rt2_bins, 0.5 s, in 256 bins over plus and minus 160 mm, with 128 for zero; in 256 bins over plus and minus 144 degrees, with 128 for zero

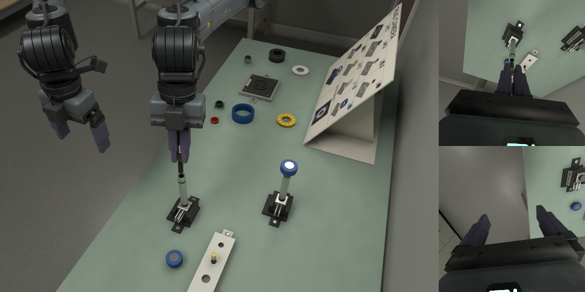R 385 70 1048, 0 0 -100, 0 100 0, 94. L 357 286 1058, 24 8 -97, -30 95 0, 9. Base. Camera 761 533 1563, -65 -26 -72, -38 92 0

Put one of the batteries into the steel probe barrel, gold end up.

0 128 128 128 128 128 128 0 129 128 123 128 128 128 254 128 128 128
